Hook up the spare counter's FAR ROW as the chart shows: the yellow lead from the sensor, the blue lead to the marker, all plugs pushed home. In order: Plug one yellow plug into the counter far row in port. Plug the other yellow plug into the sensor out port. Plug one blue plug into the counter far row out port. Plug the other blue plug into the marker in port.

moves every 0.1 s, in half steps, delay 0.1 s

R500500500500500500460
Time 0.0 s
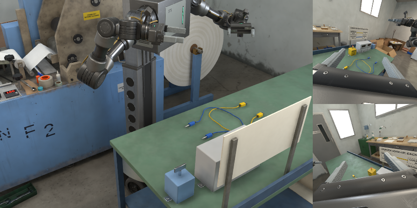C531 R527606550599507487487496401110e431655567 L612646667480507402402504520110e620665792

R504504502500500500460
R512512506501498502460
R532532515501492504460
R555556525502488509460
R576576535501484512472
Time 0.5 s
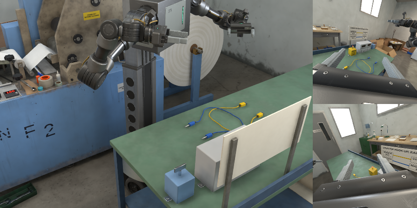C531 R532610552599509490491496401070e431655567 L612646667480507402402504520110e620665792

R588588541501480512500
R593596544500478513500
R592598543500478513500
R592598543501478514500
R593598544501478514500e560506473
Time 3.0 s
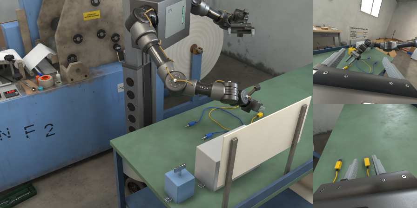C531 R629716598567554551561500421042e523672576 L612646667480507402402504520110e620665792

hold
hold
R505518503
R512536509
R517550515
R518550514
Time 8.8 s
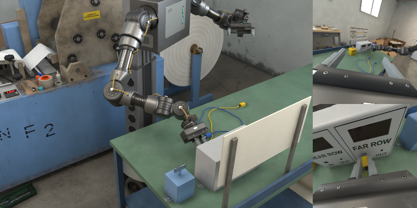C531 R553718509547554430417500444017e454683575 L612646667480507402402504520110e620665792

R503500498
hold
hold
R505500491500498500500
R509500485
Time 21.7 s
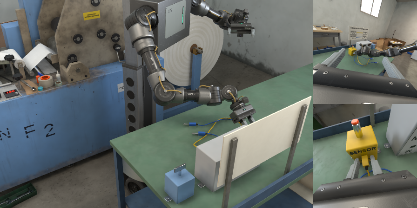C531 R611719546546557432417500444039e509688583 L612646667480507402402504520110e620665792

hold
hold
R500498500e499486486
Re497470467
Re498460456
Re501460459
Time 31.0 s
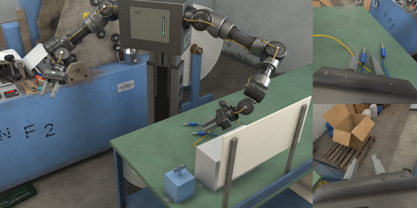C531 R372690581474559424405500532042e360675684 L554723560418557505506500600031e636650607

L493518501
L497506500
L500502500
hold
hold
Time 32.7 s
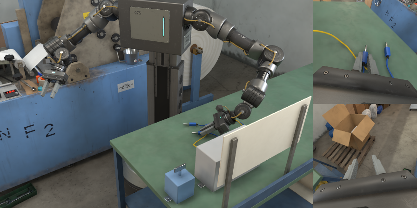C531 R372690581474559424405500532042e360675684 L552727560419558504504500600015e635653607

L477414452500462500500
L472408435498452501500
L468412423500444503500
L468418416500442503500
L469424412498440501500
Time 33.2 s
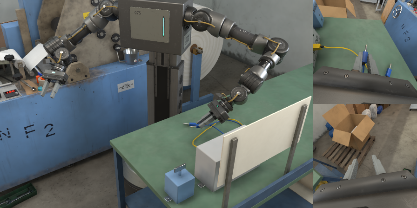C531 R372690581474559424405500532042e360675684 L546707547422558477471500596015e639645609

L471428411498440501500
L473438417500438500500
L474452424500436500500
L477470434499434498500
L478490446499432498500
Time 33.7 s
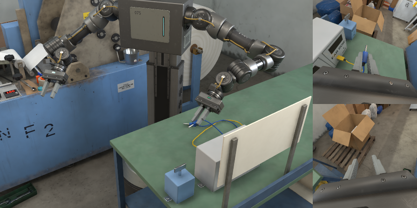C531 R372690581474559424405500532042e360675684 L539691526444557440427499568015e632653601

L481510459500430500500
L482530474502430499500
L483550485500430497500
L485564494499432498500
L487576503499434498500
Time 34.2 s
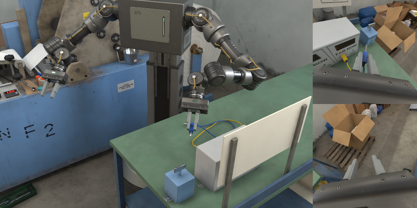C531 R372690581474559424405500532042e360675684 L535694516488557419401499514015e607670587

L491584505500434497500
L496580501502436496500
L498574491500442497500
L504564482502452499500
L509548473502466499500
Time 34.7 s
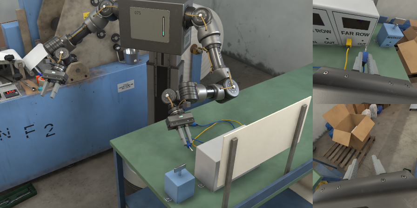C531 R372690581474559424405500532042e360675684 L533712516533556424408500460015e579685585

L511530471503478500500
L513514475500490500500
L511506481500496500500
L510502487
L507500489
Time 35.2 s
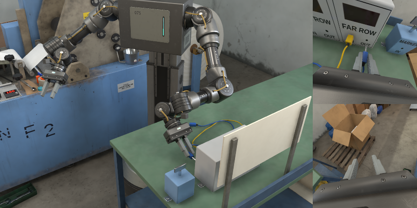C531 R372690581474559424405500532042e360675684 L535719509547556432417500444015e572681580

L507502492
L505500493
hold
hold
L500500500
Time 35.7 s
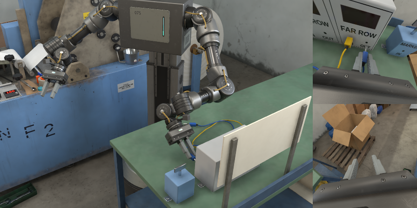C531 R372690581474559424405500532042e360675684 L537719507547557432417500444015e573679578

hold
hold
hold
L503498498501500502500
L506496495502500503500
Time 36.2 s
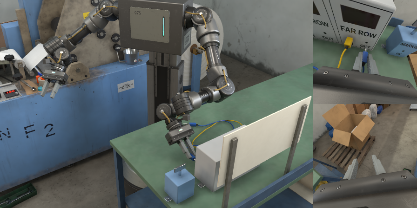C531 R372690581474559424405500532042e360675684 L537719507547557432417500444015e573679578

L509496493
L508498491
L507500489
L505500491
L503500495
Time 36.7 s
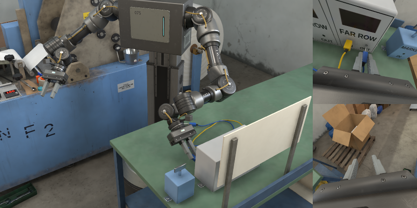C531 R372690581474559424405500532042e360675684 L539719505546558433417500444015e574678577

hold
hold
hold
L507500492
L512500483
L516500478
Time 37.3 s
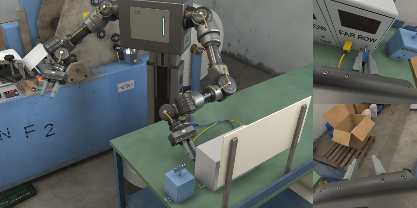C531 R372690581474559424405500532042e360675684 L540719503546558433417500444015e575677577

L517500476
L516500478
L516500478
L516500478
L514500482
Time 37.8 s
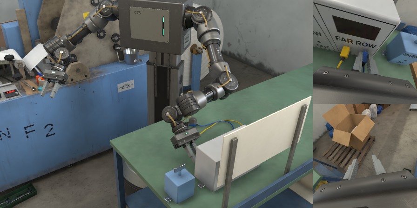C531 R372690581474559424405500532042e360675684 L542719499546559433417500444015e576673574

L510500487
hold
hold
hold
L505500493
L502500499
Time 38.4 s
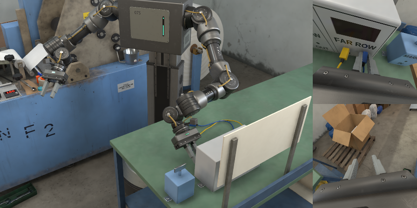C531 R372690581474559424405500532042e360675684 L542719499545559433417500444015e576672574

L501500502
L500500503
hold
L500500503
hold
hold
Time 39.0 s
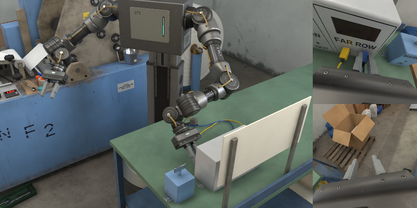C531 R372690581474559424405500532042e360675684 L543719499546558432417500444015e576672574

L498500504500500500527
hold
hold
hold
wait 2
L500496503
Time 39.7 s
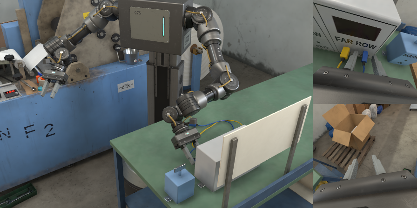C531 R372690581474559424405500532042e360675684 L542719499546558432417500444042e576672574

L496488508
L485472520500506500500
L473452534500516500500
L474444535500534500500
L481454525500552500500
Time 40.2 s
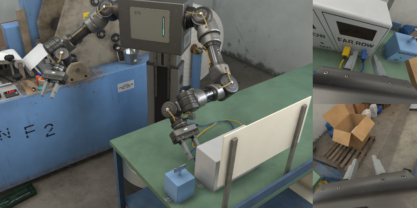C531 R372690581474559424405500532042e360675684 L539714503542558430415500448042e576677577

L490472510499558498500
L495488504500554500500e614376464
L501500502503548500500e608376479
L502504506503550500500
L504502512503560500500e600408521
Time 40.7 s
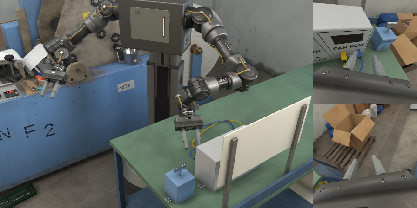C531 R372690581474559424405500532042e360675684 L536707506509558419401500489042e598660575

L508502524501568502500
L508500537500570503500
L509498554498568501500
L511498573498568501500
L513500589498566501500
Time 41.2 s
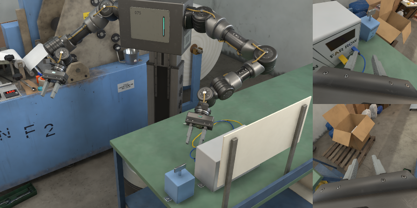C531 R372690581474559424405500532042e360675684 L538708513466559426409500542042e620644584

L517502603501564502500
L519502615501562502500
L521502621501560502500
L522502622500560500500
L522504622500558500500
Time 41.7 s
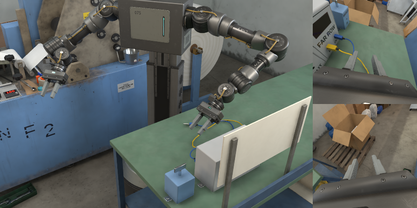C531 R372690581474559424405500532042e360675684 L541708539433558454443500582042e635635598

L521510621501558502500
L519516615501558502500
L517524606501554502500
L513530589501548502500
L507532568502540499500
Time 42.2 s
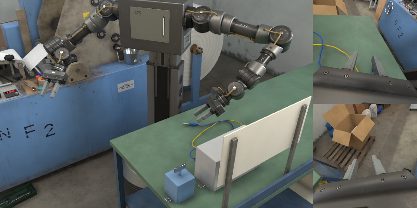C531 R372690581474559424405500532042e360675684 L546711568419558490488500599042e641630606

L503528546502530499500
L499522528500520500500
L501514514500510500500
L501506507
hold
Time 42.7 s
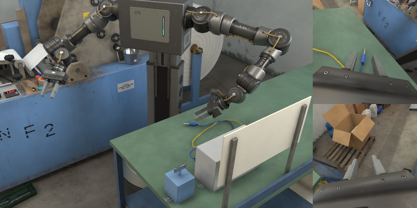C531 R372690581474559424405500532042e360675684 L547717579419558510512500599042e639633604

hold
hold
L494516502
L488534501500502500500
L484548502e480526475
L484548502
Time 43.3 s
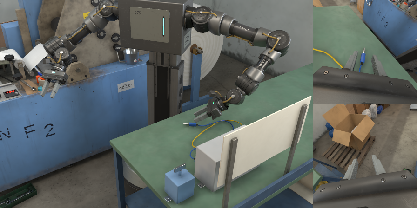C531 R372690581474559424405500532042e360675684 L546720580419558510512500599042e638635603

L487536503
L492520503
hold
L500502500
hold
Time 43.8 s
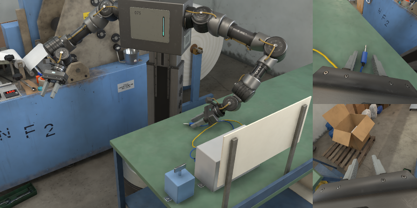C531 R372690581474559424405500532042e360675684 L543728580419558511513500599042e635640599

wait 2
L498500501500500500460
L500500500500500500460
L500500500500500500460
L500500500500500500461
hold
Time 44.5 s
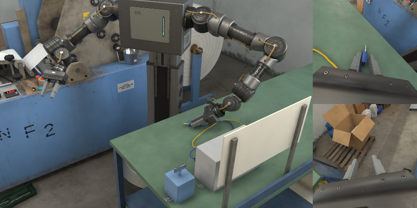C531 R372690581474559424405500532042e360675684 L543728580419558511513500599017e634640599

hold
L499494498500498500500
L498486494500496500500
L488468479500486500500
L475446458500474500500
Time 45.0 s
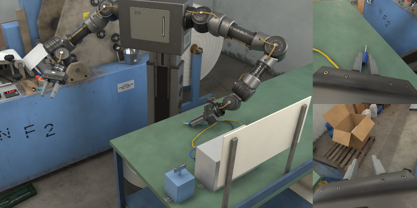C531 R372690581474559424405500532042e360675684 L543726579419558509511500599015e635639599

L462436438500458500500
L456444420500446500500
L451460411498436501500
L451474409498432501500
L454484412500432500500
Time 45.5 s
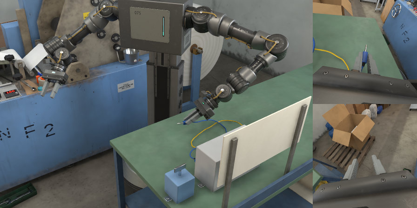C531 R372690581474559424405500532042e360675684 L532714561423558475469500595015e635637599

L455488413500432500500
L456494415500432500500e438552447
L459498415500432500500e423554441
L459498415499432498500
L459500415499432498500
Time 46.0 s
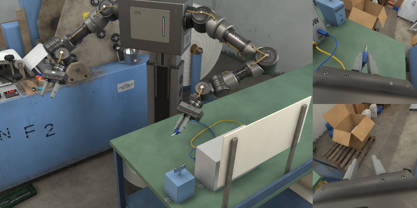C531 R372690581474559424405500532042e360675684 L522712539449558436421499562015e623649588

L462504418499432498500
L460502420499432498500
L460502420499432498500
L461506421500432500500
L465512423502430499500
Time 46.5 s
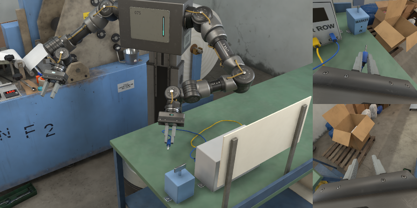C531 R372690581474559424405500532042e360675684 L512712518493558419400499508015e595665576

L466514425502432499500
L471516424500436497500
L476520424499442498500
L485520433499454498500
L497520444500468500500
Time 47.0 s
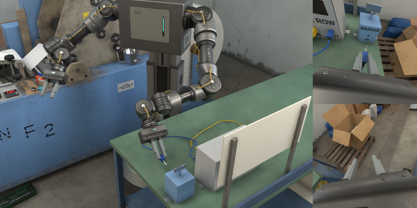C531 R372690581474559424405500532042e360675684 L505716499537558428411500454015e557673572

L507516457500482500500
L511510469500492500500
L510506477
L509504485500500500500
L507502489
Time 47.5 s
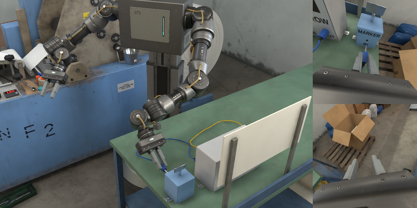C531 R372690581474559424405500532042e360675684 L507719490546558433417500444015e543669571

L505500491
L505498493
hold
L502500499
hold
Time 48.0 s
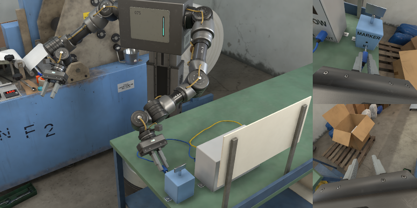C531 R372690581474559424405500532042e360675684 L508719488545558432417500444015e543668570

hold
hold
L503498495
L508498491500498500500
L509498488
L507500489
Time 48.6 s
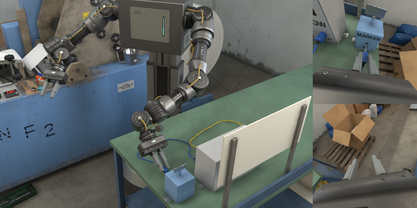C531 R372690581474559424405500532042e360675684 L509719487546558433418500443015e543668570

L507498489
L508500491
hold
L503500498
hold
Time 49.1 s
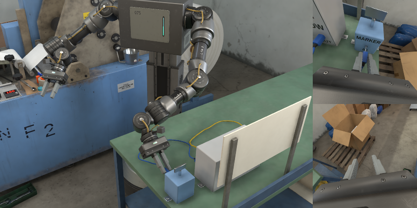C531 R372690581474559424405500532042e360675684 L510719485546558433418500443015e542667570

hold
L507498492
L512498483
L516498478
L517500476500500500500
L516500478
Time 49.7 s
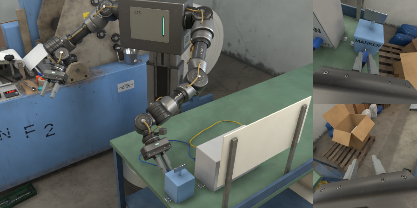C531 R372690581474559424405500532042e360675684 L512719482546559433418500443015e542666569

L517500476
L516500478
L514500482
L510500487
hold
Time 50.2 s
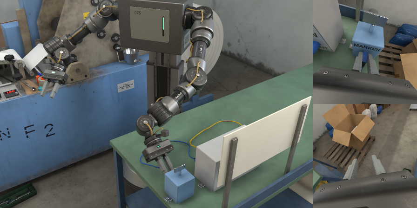C531 R372690581474559424405500532042e360675684 L514719479546559434417500444015e541664569

hold
hold
L507500492
L503500498
L501500502
L501500504
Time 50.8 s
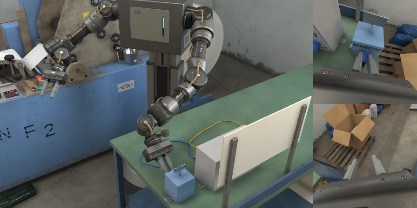C531 R372690581474559424405500532042e360675684 L514719479546559433417500444015e541664569

hold
hold
L501498502500500500500
hold
hold
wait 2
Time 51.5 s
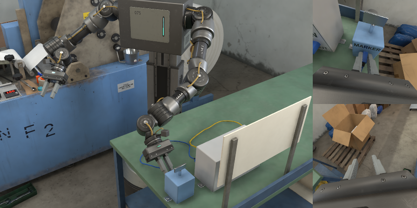C531 R372690581474559424405500532042e360675684 L514719479545558433417500444015e542665569

hold
hold
hold
L500498500500500500527
hold
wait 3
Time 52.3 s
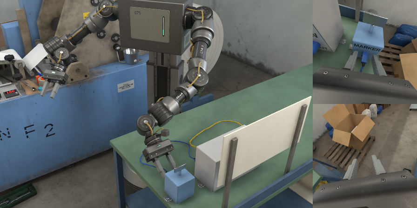C531 R372690581474559424405500532042e360675684 L514719479545558433417500444042e542665569

L497496505
L494488512500498500500
L484470525
L472448539500502500500
L460428556502508499500
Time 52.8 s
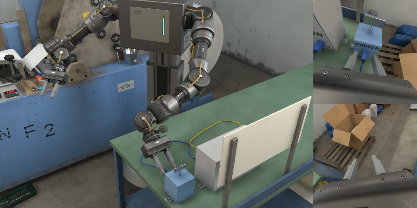C531 R372690581474559424405500532042e360675684 L511713484545558433417500444042e545665569

L455416566502512499500
L452412568503514500500
L447412569501518502500
L451422564501518502500
L459434555502518499500
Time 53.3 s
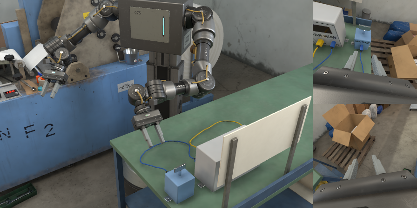C531 R372690581474559424405500532042e360675684 L499694499536560428411499455042e549669570

L471452541502512499500
L483472524502508499500
L492488509
hold
hold
